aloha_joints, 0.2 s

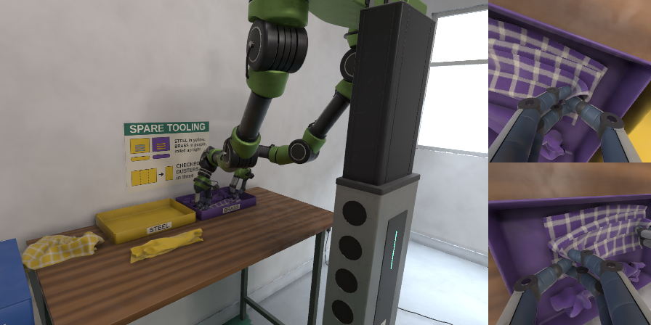R joints -9 26 65 -17 -93 -81, 617 -118 888, 0 39 -92, 2 92 39, 0, tips 0 -5 145, 12 6 146, -12 -2 145. L joints -20 30 54 -30 -101 -56, 610 77 870, 8 -8 -99, -24 97 -10, 0, tips 0 3 144, 12 -6 148, -12 1 146. Torso joints 736. Base. Camera -430 777 1344, 73 -66 -21, -66 -75 4
[-0.353, 0.532, 0.934, -0.527, -1.756, -0.974, 0.00, 0.000, 0.003, 0.144, 0.012, -0.006, 0.148, -0.012, 0.001, 0.146, -0.150, 0.449, 1.135, -0.292, -1.631, -1.416, 0.00, 0.000, -0.005, 0.145, 0.012, 0.006, 0.146, -0.012, -0.002, 0.145, 0.736, 0.000, 0.000, 0.000]

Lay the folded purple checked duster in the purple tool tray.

[-0.349, 0.529, 0.942, -0.521, -1.755, -0.985, 0.00, 0.000, -0.021, 0.129, 0.012, 0.018, 0.135, -0.012, 0.018, 0.135, -0.150, 0.448, 1.138, -0.292, -1.633, -1.417, 0.00, 0.000, 0.019, 0.130, 0.012, -0.014, 0.136, -0.012, -0.017, 0.136, 0.736, 0.000, 0.000, 0.000]
